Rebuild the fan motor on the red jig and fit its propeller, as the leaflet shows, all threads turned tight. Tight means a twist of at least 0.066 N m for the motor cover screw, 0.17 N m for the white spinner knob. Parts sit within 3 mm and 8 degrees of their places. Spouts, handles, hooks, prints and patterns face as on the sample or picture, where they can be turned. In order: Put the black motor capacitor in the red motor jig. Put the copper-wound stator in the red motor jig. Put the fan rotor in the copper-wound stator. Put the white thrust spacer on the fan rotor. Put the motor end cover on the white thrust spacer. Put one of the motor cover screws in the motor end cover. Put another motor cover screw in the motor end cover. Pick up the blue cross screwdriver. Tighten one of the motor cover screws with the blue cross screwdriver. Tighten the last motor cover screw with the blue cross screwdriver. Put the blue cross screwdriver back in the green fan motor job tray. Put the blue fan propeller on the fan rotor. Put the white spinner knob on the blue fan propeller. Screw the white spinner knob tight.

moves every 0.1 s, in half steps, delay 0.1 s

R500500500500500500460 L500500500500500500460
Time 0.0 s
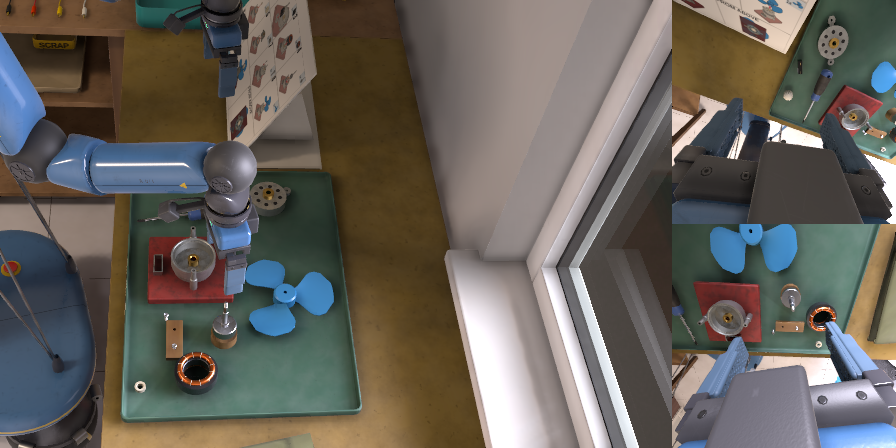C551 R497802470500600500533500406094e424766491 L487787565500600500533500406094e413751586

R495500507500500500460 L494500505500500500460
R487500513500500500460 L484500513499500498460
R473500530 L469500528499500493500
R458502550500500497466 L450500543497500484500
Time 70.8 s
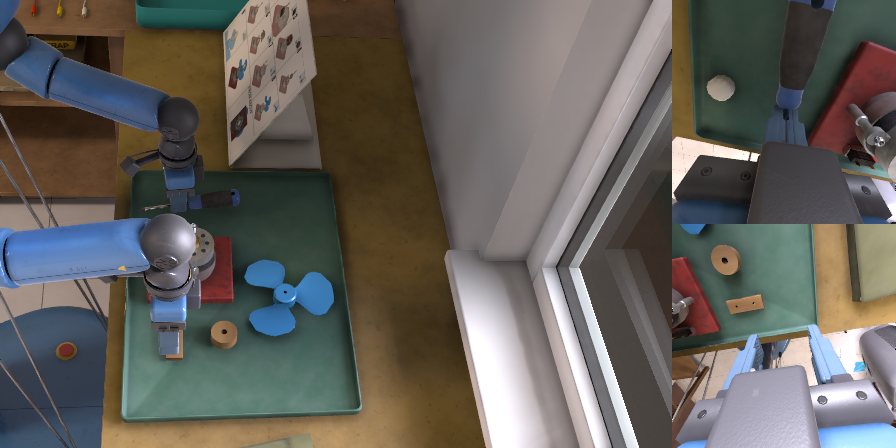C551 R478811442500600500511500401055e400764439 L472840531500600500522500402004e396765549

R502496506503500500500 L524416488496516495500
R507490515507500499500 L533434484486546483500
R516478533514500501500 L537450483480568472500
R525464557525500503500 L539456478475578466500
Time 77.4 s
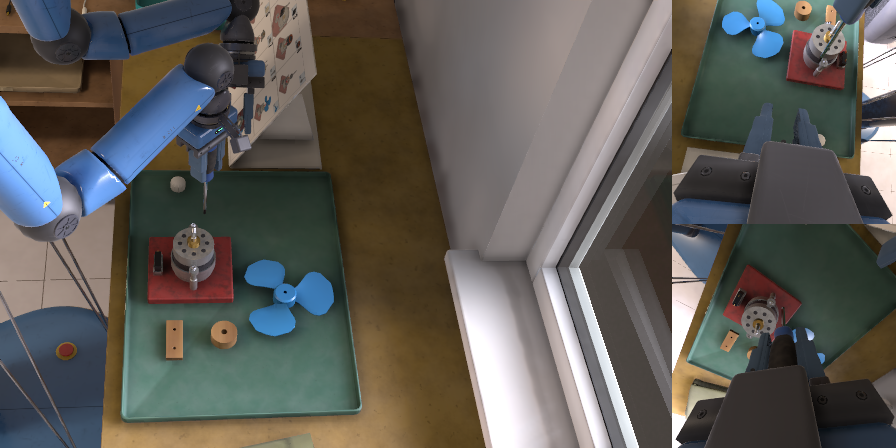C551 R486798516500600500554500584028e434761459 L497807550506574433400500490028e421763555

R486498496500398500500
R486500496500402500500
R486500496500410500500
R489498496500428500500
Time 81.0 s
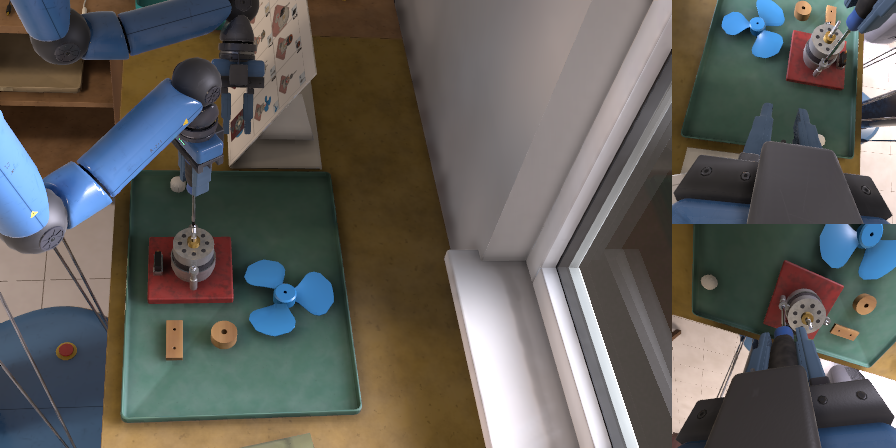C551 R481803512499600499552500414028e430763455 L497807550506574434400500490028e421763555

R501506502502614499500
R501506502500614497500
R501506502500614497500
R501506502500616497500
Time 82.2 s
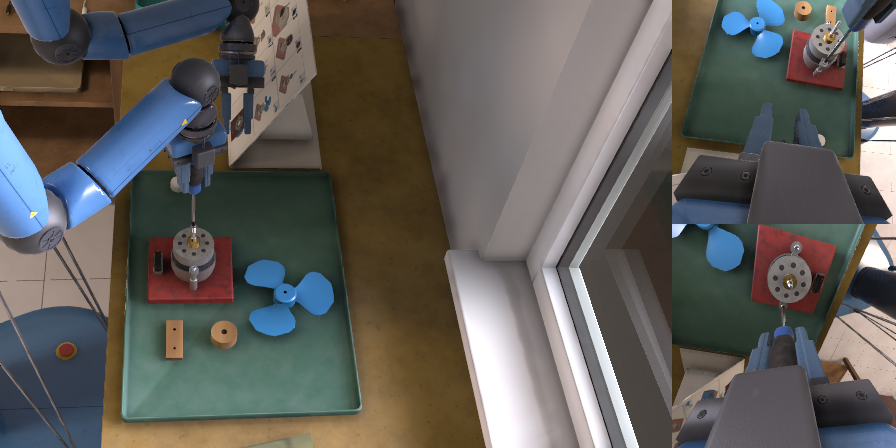C551 R481802513500600500413499450028e429763455 L497807550506574434400500490028e421763555

R500496500500410500500
R499500498500392500500
R499498498500388500500
R499498498500386500500
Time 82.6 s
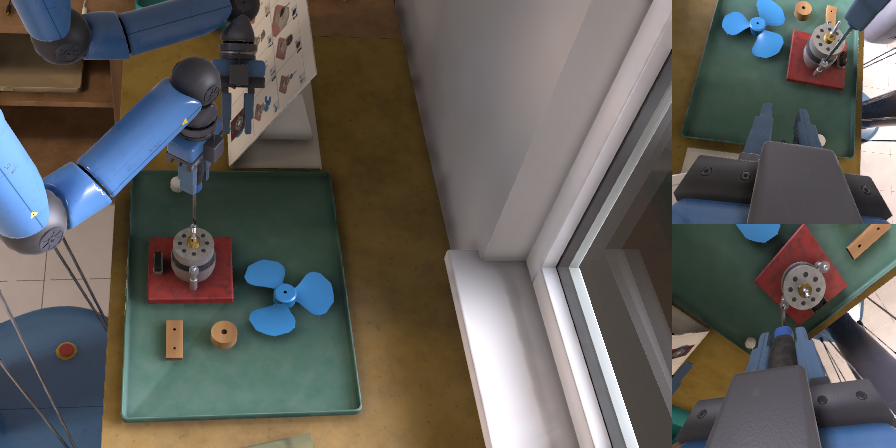C551 R481802512500600500463500407028e429763455 L497807550506574434400500490028e421763555

R500500500500386500500
R502500499500386500500
R502500499500386500500
R500498500500386500500
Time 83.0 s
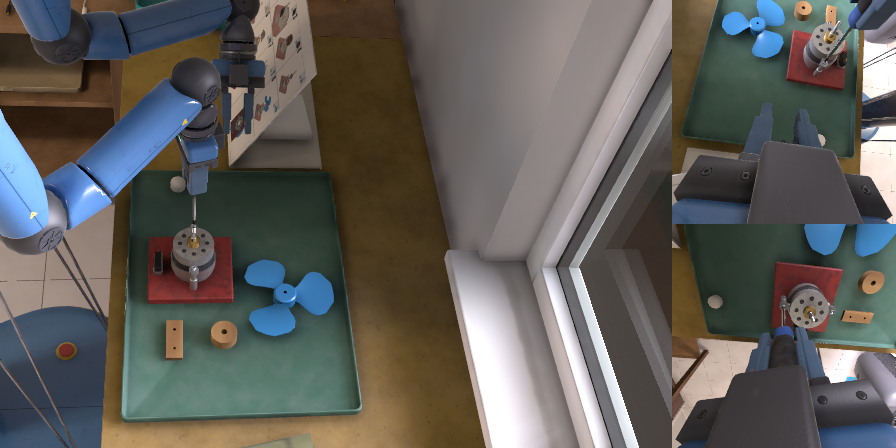C551 R482802512500600500548500412028e429763455 L497807550506574434400500490028e421763555

R500498500499388498500
R500500500499388498500
R500500500500386500500
R501500502500386500500
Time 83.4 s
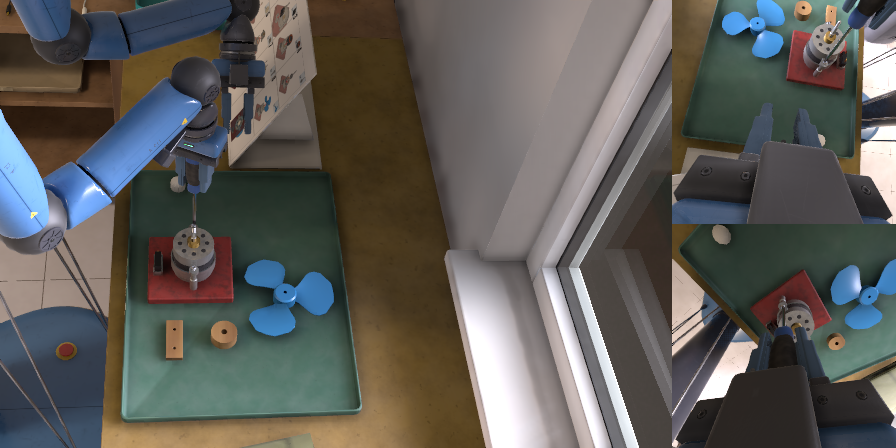C551 R482802512500600500598500480028e429763455 L497807550506574434400500490028e421763555

R501500502500386500500
R500500500500386500500
R500498500500386500500
R498498501500386500500
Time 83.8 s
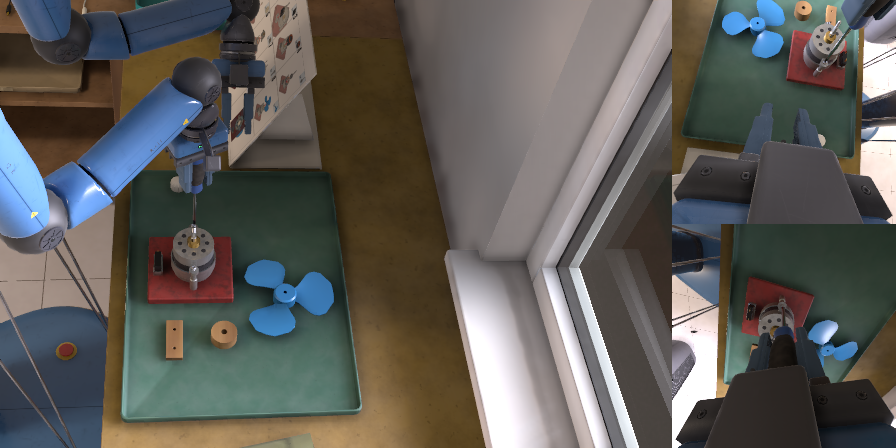C551 R482802513500600500578500562028e430763455 L497807550506574434400500490028e421763555

R498498501500386500500
R498500501500388500500
R500500500500386500500
R500500500500386500500
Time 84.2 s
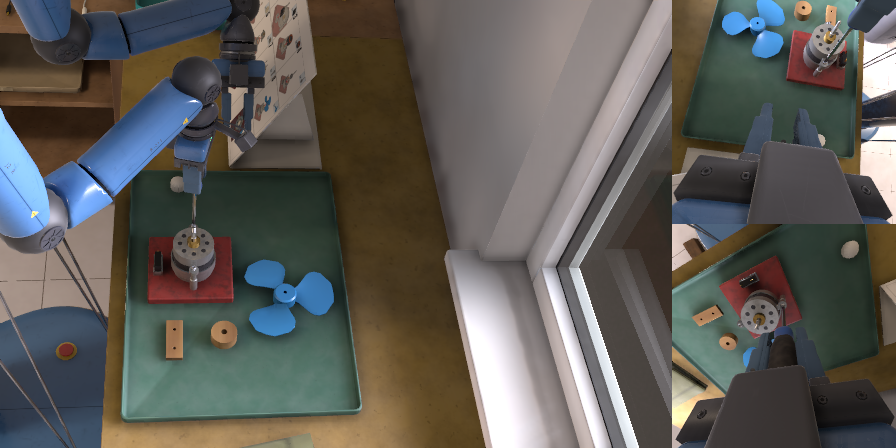C551 R482802513500600500503500600028e430763455 L497807550506574434400500490028e421763555

R500500500500394500500
R498504501500436500500
R498510501500486500500
R500508500502544499500
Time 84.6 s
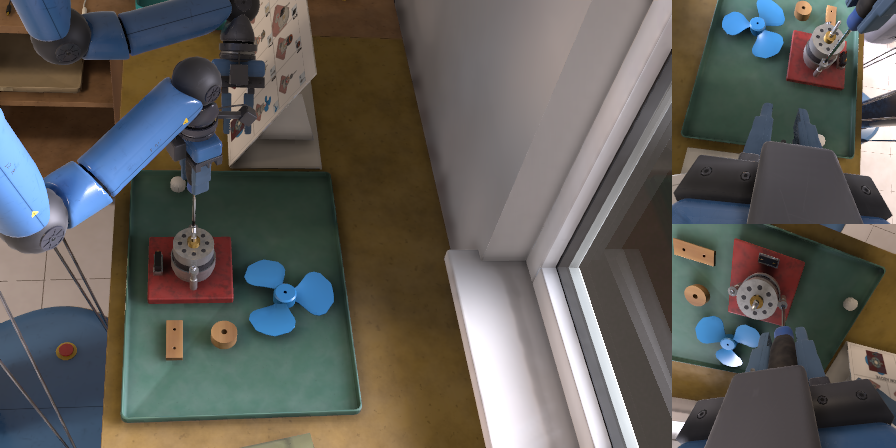C551 R481803513500600500445500584028e430763455 L497807550506574434400500490028e421763555

R502506499502592499500
R502506499502612499500
R503506500500616500500
R503506500500616500500
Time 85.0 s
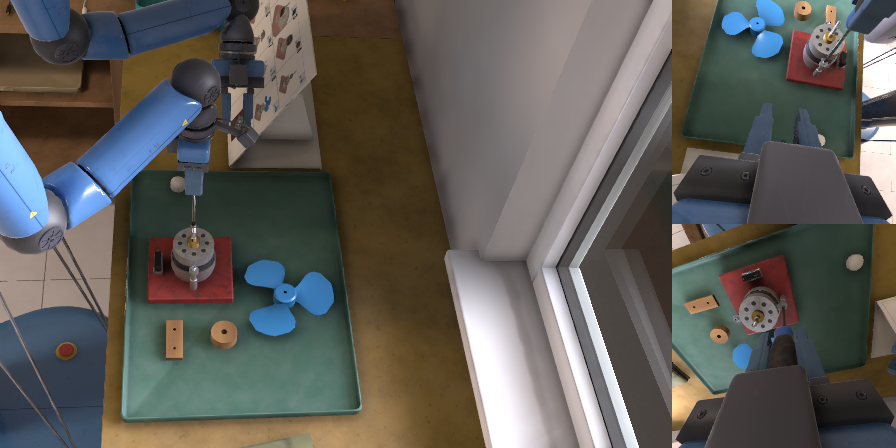C551 R482803513500600500509500600028e429763455 L497807550506574434400500490028e421763555

R500506500502616499500
R500506500500616497500
R500506500502616499500
R502506499502616499500
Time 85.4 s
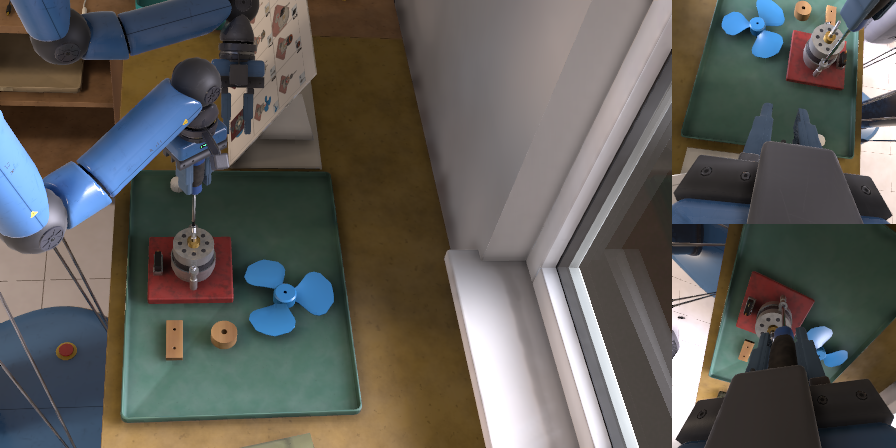C551 R482803513500600499582500557028e430763455 L497807550506574434400500490028e421763555

R500506500502616499500
R500506500502616499500
R500506500502616499500
R501506502502616499500
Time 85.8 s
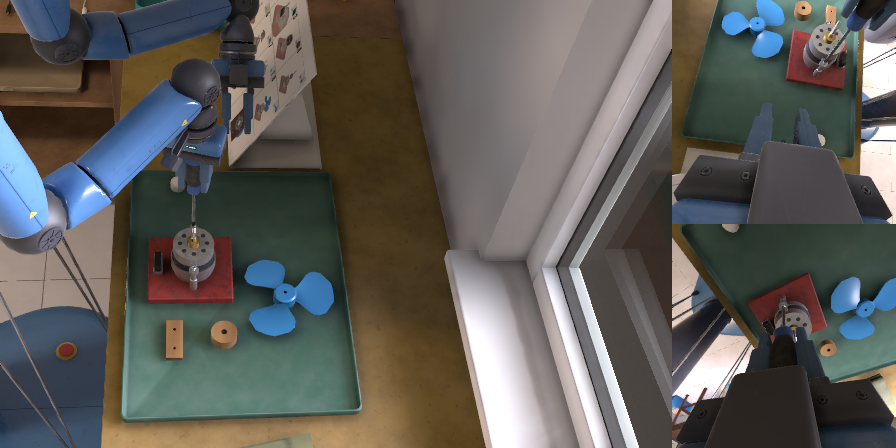C551 R481803512500600500597500474028e429763455 L497807550506574434400500490028e421763555

R501506502502616499500
R500506500502616499500
R500506500502616499500
R501506502502616499500
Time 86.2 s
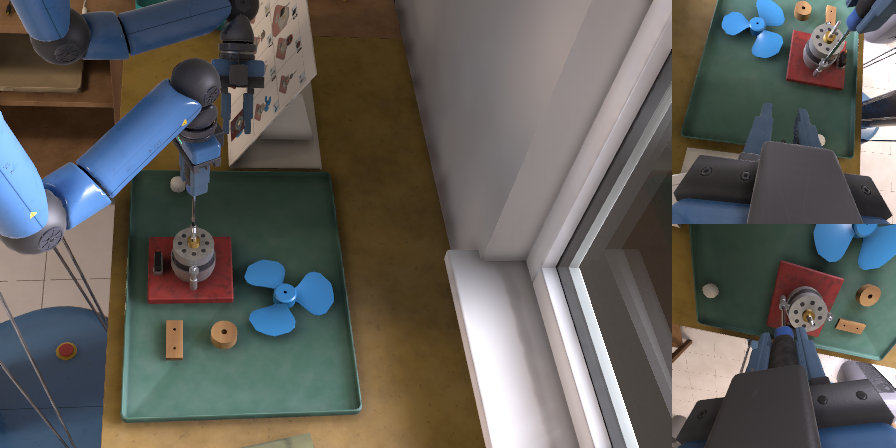C551 R481803512500600500542500409028e429763455 L497807550507574434400500490028e421763555

R501506502502616499500
R501506502502616499500
R501506502502616499500
R501506502502616499500
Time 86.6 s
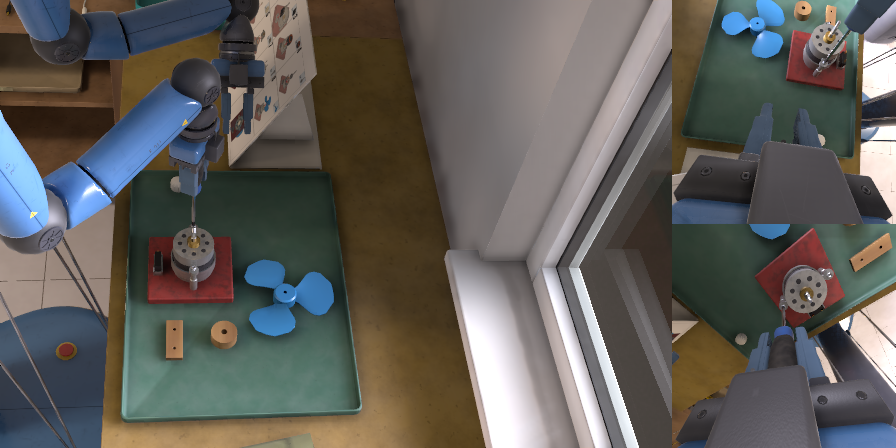C551 R481803512499600499458499409028e430763455 L497807550507574434400500490028e421763555

R501506502500608497500
R501506502502568499500
hold
hold
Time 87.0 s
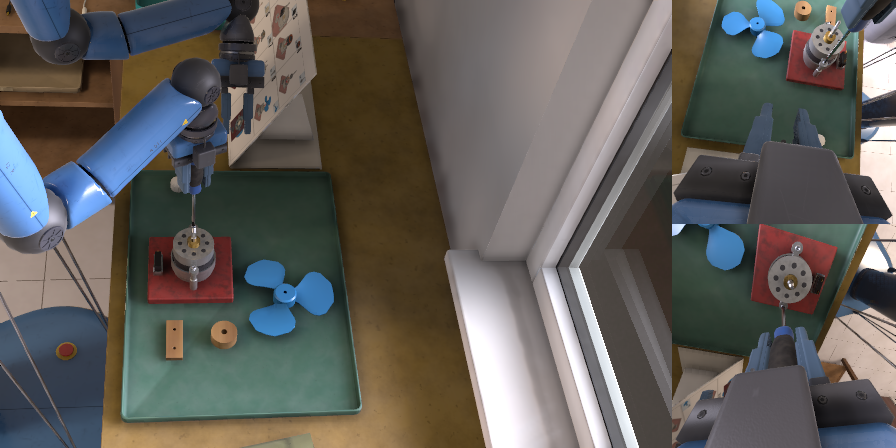C551 R481803513499600500413499451028e430763455 L497807550506574434400500490028e421763555

hold
R500498500
R500494500502494499500
R500492500500452500500
R500496500500408500500
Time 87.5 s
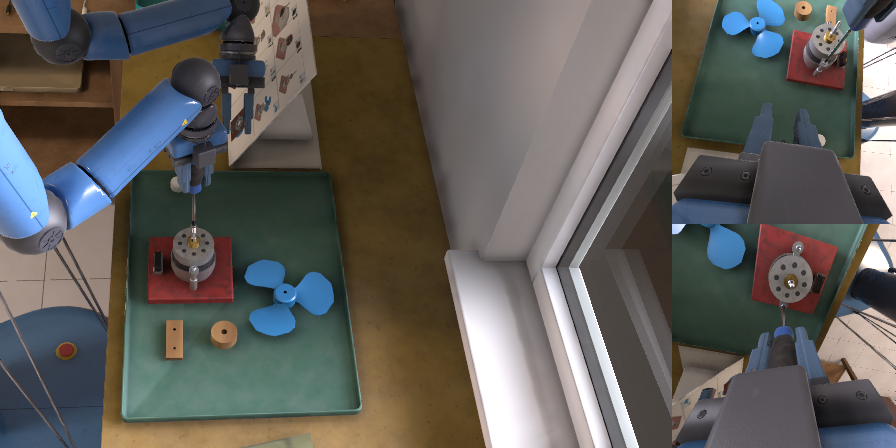C551 R481802513500600500417500445028e429763455 L497807550506574434400500490028e421763555

R499498498500392500500
R500500497500388500500
R502500499500386500500
R500500500500386500500
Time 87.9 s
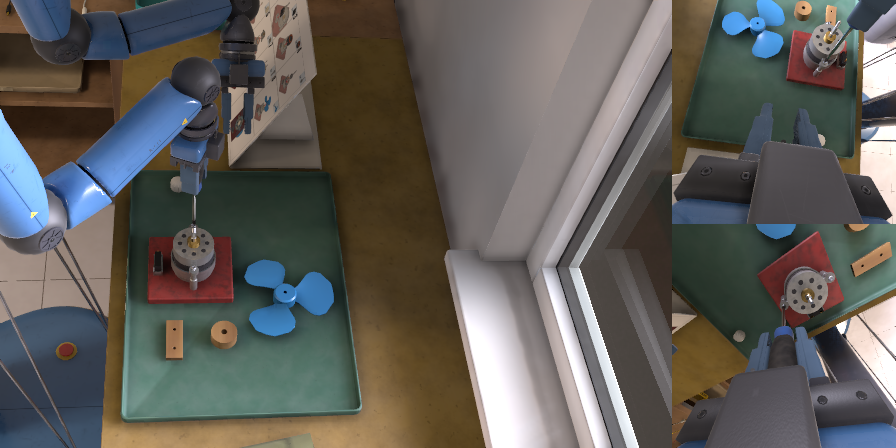C551 R481802512500600500485500401028e429763455 L497807550506574434400500490028e421763555

R500500500500388500500
R500500500500386500500
R502498499500386500500
R502498499500386500500
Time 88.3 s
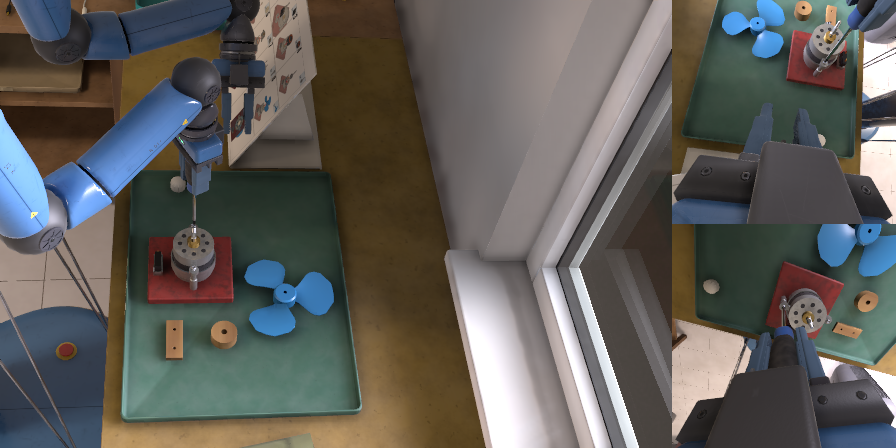C551 R482802512500600500566500425028e429763455 L497807550506574434400500490028e421763555

R500500500500386500500
R500500500500386500500
R500498500500388500500
R500498500500388500500
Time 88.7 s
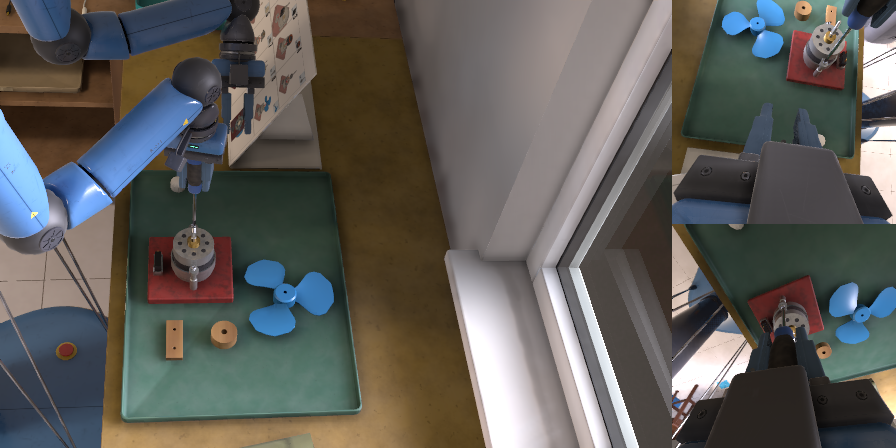C551 R482802512500600500600500502028e430763455 L497807550506574434400500490028e421763555

R500500503500386500500
R498500501500386500500
R500500500500386500500
R500500500500386500500
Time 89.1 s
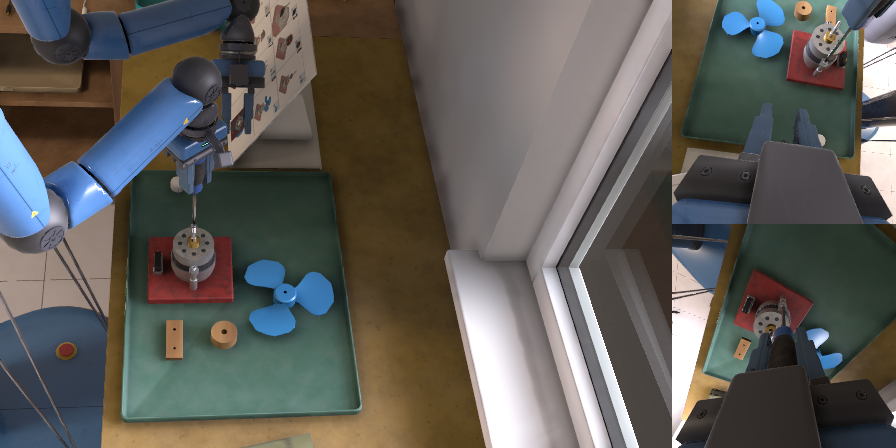C551 R482802513500600500563500578028e430763455 L497807550506574434400500490028e421763555

R500498500500386500500
R498498501500388500500
R498498501500388500500
R498500501500394500500
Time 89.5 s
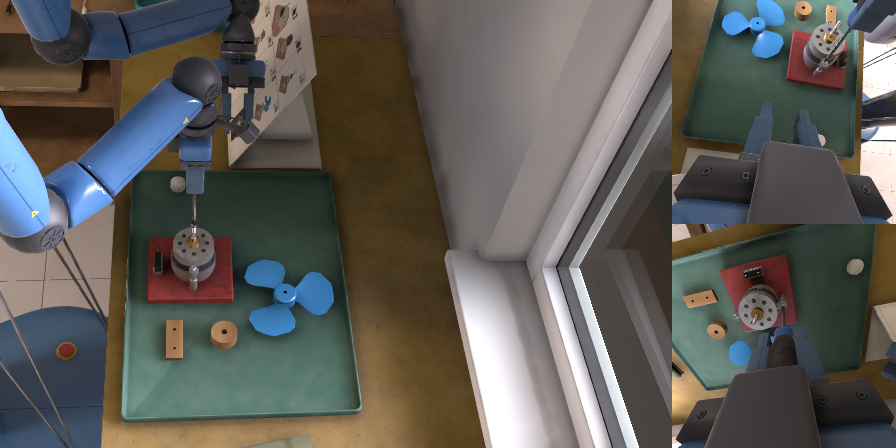C551 R482802513500600500481500598028e430763455 L497807550506574434400500490028e421763555

R500506500500434500500
R499510498500486500500
R502508499502546499500
R502506499502592499500
